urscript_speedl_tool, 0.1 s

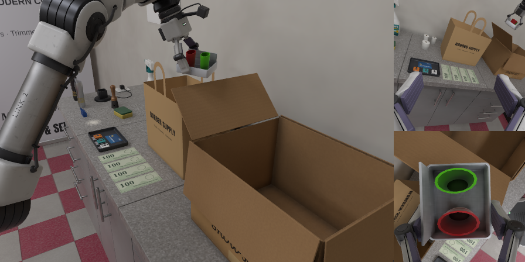R -12 213 879, 39 92 -6, -37 10 -92, 79. L -779 282 1041, 96 11 26, 28 -36 -89, 96. Camera 648, 0 43 90, 100 0 0

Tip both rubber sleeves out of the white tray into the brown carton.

speedl(in_tool([0.008, 0.005, 0.010, 0.00, 0.00, 0.00]), a=5) # right
rq_move(82) # right
speedl(in_tool([0.000, 0.000, 0.000, 0.00, 0.00, 0.00]), a=5) # left
rq_move(0) # left
